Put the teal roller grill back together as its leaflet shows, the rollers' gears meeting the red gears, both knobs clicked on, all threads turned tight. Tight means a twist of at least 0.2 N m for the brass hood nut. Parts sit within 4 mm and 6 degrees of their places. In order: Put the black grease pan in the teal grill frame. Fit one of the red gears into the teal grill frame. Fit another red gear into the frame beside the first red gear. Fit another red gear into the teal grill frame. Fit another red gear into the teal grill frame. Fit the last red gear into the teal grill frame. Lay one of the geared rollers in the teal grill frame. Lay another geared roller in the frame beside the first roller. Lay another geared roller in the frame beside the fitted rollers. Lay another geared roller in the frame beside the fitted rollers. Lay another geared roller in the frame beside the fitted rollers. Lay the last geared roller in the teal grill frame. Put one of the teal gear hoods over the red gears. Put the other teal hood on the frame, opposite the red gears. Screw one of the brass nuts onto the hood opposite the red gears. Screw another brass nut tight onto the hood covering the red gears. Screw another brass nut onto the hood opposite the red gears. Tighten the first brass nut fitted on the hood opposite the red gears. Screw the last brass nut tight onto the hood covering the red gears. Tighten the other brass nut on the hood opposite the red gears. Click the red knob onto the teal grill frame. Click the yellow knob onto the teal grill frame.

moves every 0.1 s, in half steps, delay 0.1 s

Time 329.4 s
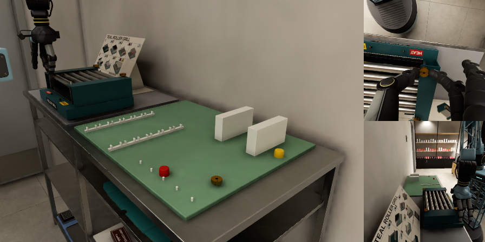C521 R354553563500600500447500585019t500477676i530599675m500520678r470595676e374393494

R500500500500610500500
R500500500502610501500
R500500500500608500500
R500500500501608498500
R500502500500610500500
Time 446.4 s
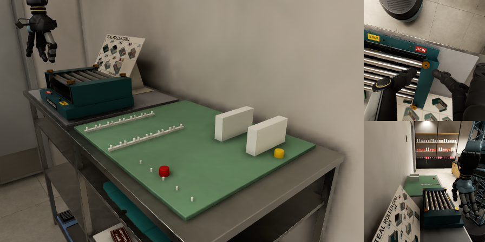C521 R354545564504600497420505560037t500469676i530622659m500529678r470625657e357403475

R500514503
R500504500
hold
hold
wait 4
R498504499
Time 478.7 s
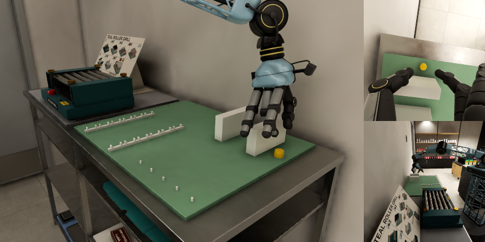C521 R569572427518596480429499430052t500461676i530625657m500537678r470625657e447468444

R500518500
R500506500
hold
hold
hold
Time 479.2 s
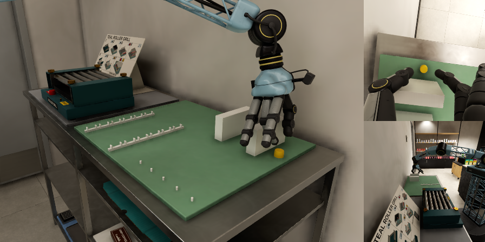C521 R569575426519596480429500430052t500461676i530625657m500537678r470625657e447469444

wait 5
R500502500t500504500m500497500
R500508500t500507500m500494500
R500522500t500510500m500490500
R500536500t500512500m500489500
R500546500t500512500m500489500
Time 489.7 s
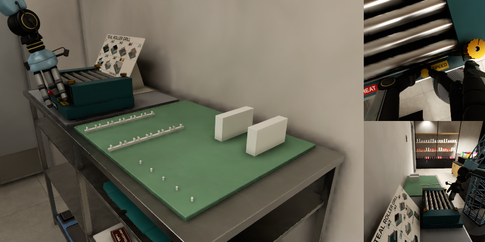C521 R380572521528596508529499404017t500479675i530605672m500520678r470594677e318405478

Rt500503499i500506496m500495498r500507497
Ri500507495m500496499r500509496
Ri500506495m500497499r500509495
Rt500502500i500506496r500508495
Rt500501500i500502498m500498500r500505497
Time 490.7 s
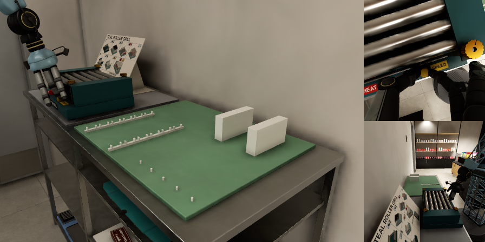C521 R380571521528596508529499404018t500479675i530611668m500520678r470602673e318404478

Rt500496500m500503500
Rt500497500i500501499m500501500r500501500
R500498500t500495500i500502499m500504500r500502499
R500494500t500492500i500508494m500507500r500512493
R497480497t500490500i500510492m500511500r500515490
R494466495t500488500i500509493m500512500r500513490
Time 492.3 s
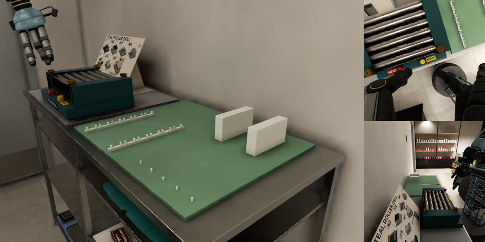C521 R376536518527596508529500404059t500458676i530625657m500540678r470621660e308385449

hold
hold
hold
Rr500505496
hold
Rr500503497
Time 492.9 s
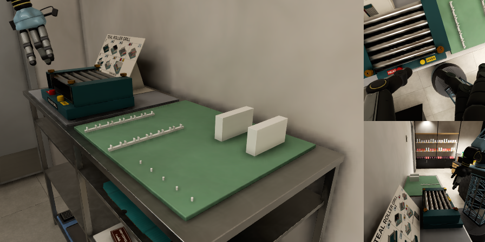C521 R376536518528596508530499404059t500458676i530625657m500540678r470624658e308386450

hold
hold
hold
hold
hold
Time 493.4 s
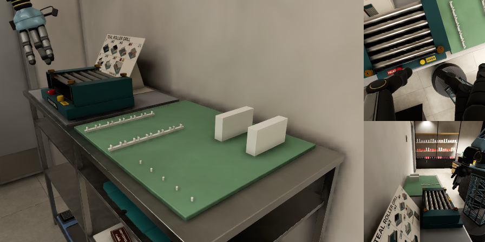C521 R376536518528596508530499404059t500458676i530625657m500540678r470625657e308386450

hold
hold
hold
hold
hold
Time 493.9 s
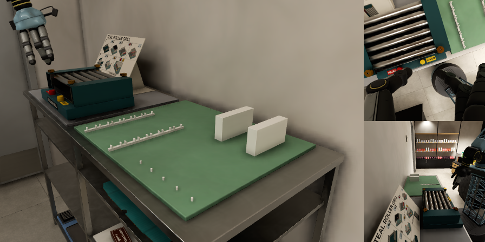C521 R376536518528596508530499404059t500458676i530625657m500540678r470625657e308386450

done
